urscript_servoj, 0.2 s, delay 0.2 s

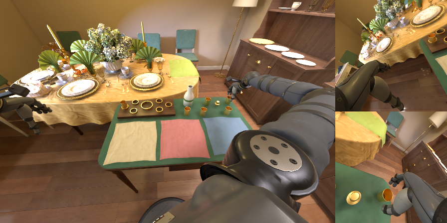R joints 83 101 -100 69 -99 40 -152, 345 -802 867, 0 1 -100, 63 -78 -1, 62, tips 15 9 124, 24 86 126, 6 85 125, -10 40 66, -22 39 60. L joints -55 147 51 90 96 -43 41, 640 160 1023, 0 0 -100, -97 26 0, 96, tips 15 12 123, 21 -106 124, 4 -106 125, -13 -107 122, -28 -104 102. Torso joints 642. Base. Head -38 45. Camera 114 -50 1356, 56 -43 -71, -61 -79 0
servoj([1.4415, 1.7612, -1.7484, 1.2116, -1.7333, 0.7011, -2.6484]) # right
rq_move(90) # right
set_thumb([0.015, 0.009, 0.124]) # right
set_index([0.024, 0.086, 0.126]) # right
set_middle([0.006, 0.085, 0.125]) # right
set_ring([-0.010, 0.040, 0.066]) # right
set_little([-0.022, 0.039, 0.060]) # right
servoj([-0.9669, 2.5581, 0.8937, 1.5741, 1.6679, -0.7502, 0.7136]) # left
rq_move(0) # left
set_thumb([0.015, 0.012, 0.123]) # left
set_index([0.021, -0.106, 0.124]) # left
set_middle([0.004, -0.106, 0.125]) # left
set_ring([-0.013, -0.107, 0.122]) # left
set_little([-0.028, -0.104, 0.102]) # left
set_torso([0.642])
set_base([0.000, 0.000, 0.0000])
set_head([-0.6617, 0.7858])

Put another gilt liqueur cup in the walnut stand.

servoj([1.4104, 1.7470, -1.7949, 1.2054, -1.7256, 0.6264, -2.6154]) # right
set_index([0.023, 0.086, 0.125]) # right
set_middle([0.006, 0.086, 0.125]) # right
set_little([-0.021, 0.039, 0.059]) # right
